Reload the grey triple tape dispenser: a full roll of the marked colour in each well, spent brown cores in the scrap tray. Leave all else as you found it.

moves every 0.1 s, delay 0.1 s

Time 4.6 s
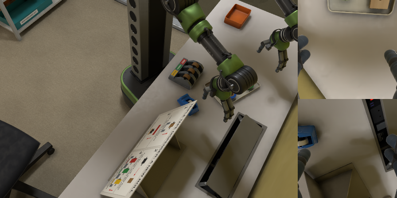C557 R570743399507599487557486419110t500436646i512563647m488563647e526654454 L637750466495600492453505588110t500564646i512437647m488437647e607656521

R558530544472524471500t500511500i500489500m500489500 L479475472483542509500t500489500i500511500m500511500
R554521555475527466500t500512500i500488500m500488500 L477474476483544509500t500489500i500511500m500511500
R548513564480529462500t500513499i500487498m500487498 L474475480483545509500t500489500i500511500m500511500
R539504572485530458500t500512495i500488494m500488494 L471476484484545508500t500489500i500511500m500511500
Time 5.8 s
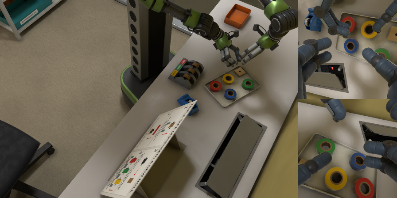C557 R599747461557543430439465429041t500470630i512529631m488529631e485674502 L602733453447584491570550552045t500531646i512469647m488469647e592664529

R478472580511502455500 L426497520489547508500t500497500i500502500m500502500
R473467579515498454500t500502500i500498500m500498500 L423498526490547509500t500503501
R466464574518495454500 L424497530490547508500
R459463560521493456500 L430497533491545508500
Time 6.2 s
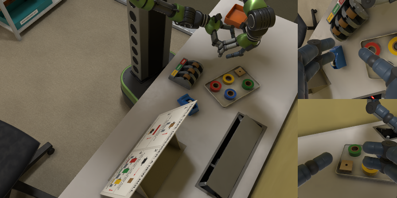C557 R593738485570522432430506429039t500472629i512527631m488527631e476673498 L579732459440580511580559506037t500527645i512473646m488473646e584668535

R454464546522493459500 L439496534492542507500
R455469529521494466500 L454496529493536506500
R460475516518495473500 L468496524495529504500
R472483507512497483500 L482497515496519502500
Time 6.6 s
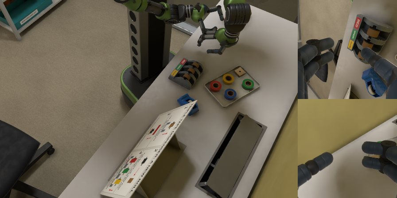C557 R580727498580507440445549432038t500472629i512527630m488527630e473672491 L561731469444578530570563467040t500529646i512472646m488472646e578671543

L492498509498510501500
hold
hold
hold
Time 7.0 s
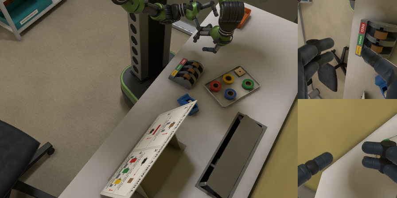C557 R575724499582502442453560435038t500472629i512527630m488527630e471671488 L558730472448578535565563457040t500529646i512472646m488472646e577671546

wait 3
R500499503 L499499501
L499499502
R499499503
hold
